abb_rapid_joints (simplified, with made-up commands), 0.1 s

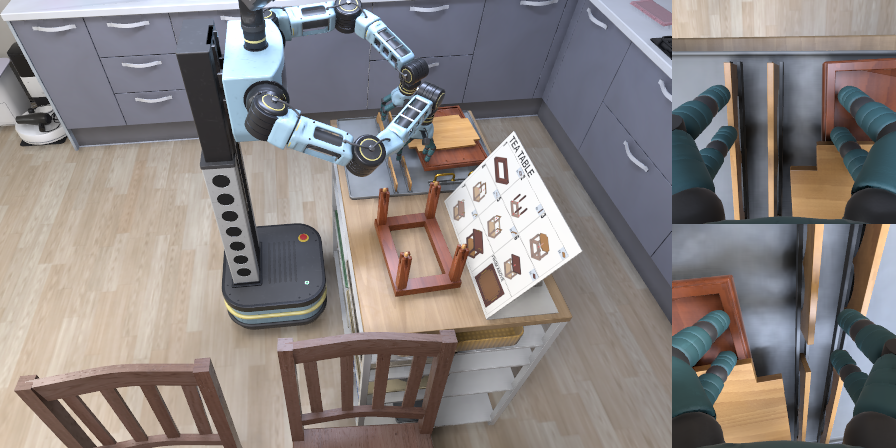R joints 65 17 -63 72 -114 105 49, 517 -86 57, -13 0 -99, -99 2 13, 80, tips 19 -48 131, 19 48 131, -19 48 131, -19 -49 131. L joints 95 16 -111 74 -85 92 56, 505 130 62, -12 32 -94, 99 0 -12, 80, tips 19 48 131, 19 -48 131, -19 -48 131, -19 48 131. Torso joints 677. Base. Camera 148 -1252 1076, 7 66 -75, 99 -10 0
T_ROB_R: MoveAbsJ [64.6,16.5,-62.7,72.4,-114.2,104.7,49.4], v10, fine, tool0;
T_ROB_R: g_MoveTo 79.6;
T_ROB_R: Set_thumb [18.6,-48.0,130.7];
T_ROB_R: Set_index [18.6,47.8,131.1];
T_ROB_R: Set_middle [-18.6,47.7,131.1];
T_ROB_R: Set_ring [-18.6,-48.9,130.7];
T_ROB_L: MoveAbsJ [94.9,16.0,-111.0,74.2,-84.6,91.6,55.6], v10, fine, tool0;
T_ROB_L: g_MoveTo 79.8;
T_ROB_L: Set_thumb [18.6,48.1,131.3];
T_ROB_L: Set_index [18.6,-47.9,131.1];
T_ROB_L: Set_middle [-18.6,-48.0,131.0];
T_ROB_L: Set_ring [-18.6,48.3,131.0];
Set_torso [676.6];
Set_base [0.0,0.0,0.0];

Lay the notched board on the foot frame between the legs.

T_ROB_R: MoveAbsJ [64.2,19.8,-65.1,79.4,-110.9,104.3,53.5], v300, fine, tool0;
T_ROB_R: g_MoveTo 79.3;
T_ROB_R: Set_thumb [18.6,-47.7,130.7];
T_ROB_R: Set_index [18.6,48.0,131.1];
T_ROB_R: Set_middle [-18.6,48.0,131.1];
T_ROB_R: Set_ring [-18.6,-46.2,131.7];
T_ROB_L: MoveAbsJ [95.2,17.5,-110.9,78.3,-84.3,91.6,57.6], v200, fine, tool0;
T_ROB_L: g_MoveTo 80.2;
T_ROB_L: Set_thumb [18.6,48.2,131.2];
T_ROB_L: Set_index [18.6,-48.2,131.1];
T_ROB_L: Set_middle [-18.6,-48.3,130.9];
T_ROB_L: Set_ring [-18.6,45.4,131.1];
